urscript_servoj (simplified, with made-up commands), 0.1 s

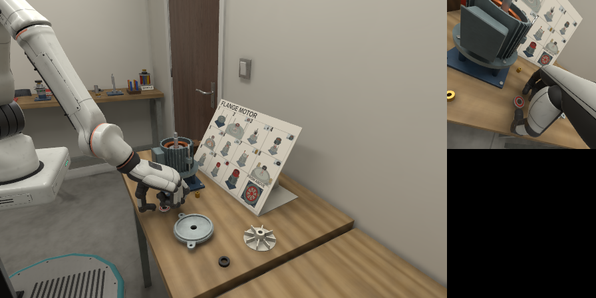R joints 38 18 131 86 26 -130, 507 -218 10, 2 0 -100, 100 0 2, 28, tips 23 32 155, 23 100 156, 9 62 106, -14 57 94, -30 56 84. Torso joints 504. Base. Camera 459 -889 512, 30 86 -41, 95 -32 3
servoj([0.6610, 0.3086, 2.2920, 1.4961, 0.4545, -2.2765])
rq_move(203)
set_thumb([0.023, 0.032, 0.155])
set_index([0.023, 0.100, 0.156])
set_middle([0.009, 0.062, 0.106])
set_ring([-0.014, 0.057, 0.094])
set_little([-0.030, 0.056, 0.084])
set_torso([0.504])
set_base([0.000, 0.000, 0.0000])

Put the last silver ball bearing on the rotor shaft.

servoj([0.6582, 0.3199, 2.2936, 1.5321, 0.4540, -2.3126])
rq_move(204)
set_thumb([0.024, 0.032, 0.155])
set_middle([0.009, 0.062, 0.105])
set_base([0.000, 0.000, 0.0001])
